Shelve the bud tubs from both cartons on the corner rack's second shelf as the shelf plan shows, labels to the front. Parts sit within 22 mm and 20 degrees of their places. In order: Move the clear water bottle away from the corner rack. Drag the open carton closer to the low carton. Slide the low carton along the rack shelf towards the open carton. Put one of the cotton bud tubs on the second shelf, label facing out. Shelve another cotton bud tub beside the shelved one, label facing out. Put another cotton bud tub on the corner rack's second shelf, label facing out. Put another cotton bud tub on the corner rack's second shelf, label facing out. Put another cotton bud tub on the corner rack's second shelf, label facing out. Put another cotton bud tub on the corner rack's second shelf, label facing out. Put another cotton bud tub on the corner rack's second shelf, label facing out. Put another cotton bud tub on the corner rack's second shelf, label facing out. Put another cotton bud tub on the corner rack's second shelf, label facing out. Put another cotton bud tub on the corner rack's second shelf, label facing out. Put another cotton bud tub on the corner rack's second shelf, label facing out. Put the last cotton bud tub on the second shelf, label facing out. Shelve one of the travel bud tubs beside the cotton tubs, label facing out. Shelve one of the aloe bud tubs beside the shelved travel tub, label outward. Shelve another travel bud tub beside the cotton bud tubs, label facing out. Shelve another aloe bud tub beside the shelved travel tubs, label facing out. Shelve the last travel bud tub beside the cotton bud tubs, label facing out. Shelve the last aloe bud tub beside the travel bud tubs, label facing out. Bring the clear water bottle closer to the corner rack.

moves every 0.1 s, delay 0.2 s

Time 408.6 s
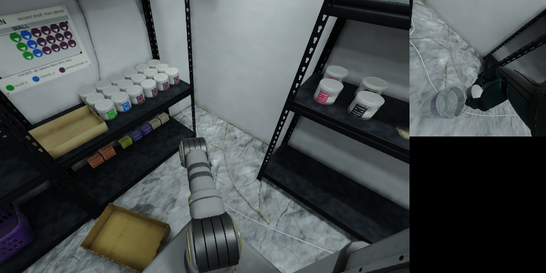C547 R500730404500600499581500559025t514519605i518556605m503556605e493617344 E452547

R486512509
R494515505500499500500
R497515502
R500510501
hold
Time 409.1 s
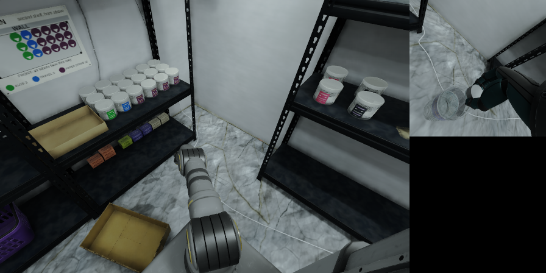C547 R491734409500600500579500561025t514519605i518556605m503556605e491628342 E452547

hold
R500500500
hold
hold
hold
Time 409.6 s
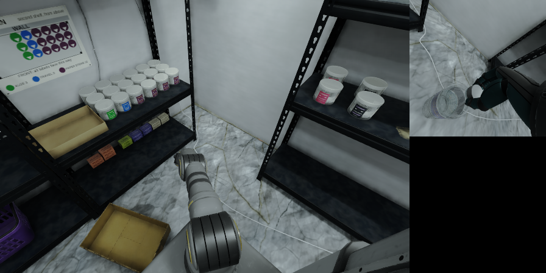C547 R491737410500600500579500561025t514519605i518556605m503556605e491633341 E452547

R500502499t501514496i499490497m500496498
Rt500501500i500499500m500499500
Rt500499500i500501500m500501500
Rt500499500i500502500m500502500
Rt500499500i500502500m500503500
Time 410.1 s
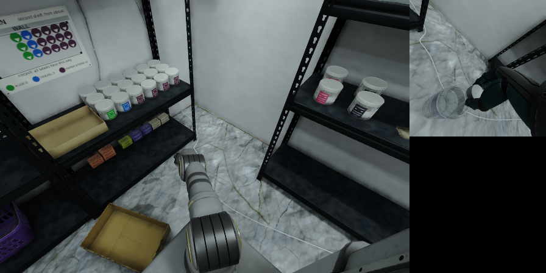C547 R491737410500600500579500561026t514517605i518557605m503556605e491633341 E452547

Rt500498500i500502500m500503500
R500500500t500493500i500508500m500508500
Rt499490500i499514500m500513500
Rt499487500i499520499m500516500
Rt499487500m500515500
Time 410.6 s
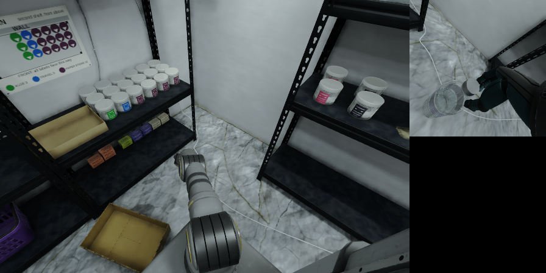C547 R491737410500600500579500561035t514514605i518562606m503561605e491633341 E452547

Ri500508500
Ri500502500
hold
Ri500499500
R500494500t500501500
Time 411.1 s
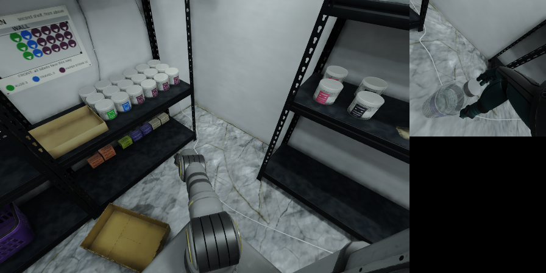C547 R491737410500600500579500561070t512498605i518581605m503579605e491633341 E452547

R500483500
R500471501
R500462500
R501455498
R502450493
